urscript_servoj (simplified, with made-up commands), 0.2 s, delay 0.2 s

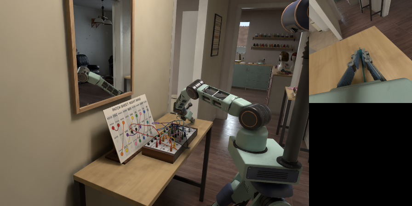R joints 45 76 -28 60 -45 38 -70, 230 -731 834, -46 -67 -58, -82 57 -1, 11. Torso joints 361. Base. Camera 409 964 1450, 8 -96 -28, -100 -9 3
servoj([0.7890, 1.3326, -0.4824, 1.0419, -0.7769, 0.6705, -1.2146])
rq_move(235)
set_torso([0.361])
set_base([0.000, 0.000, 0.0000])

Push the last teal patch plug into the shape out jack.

servoj([0.8989, 1.1805, -0.3096, 0.9491, -0.6166, 0.9120, -1.4498])
rq_move(255)
set_base([0.000, 0.000, -0.0001])
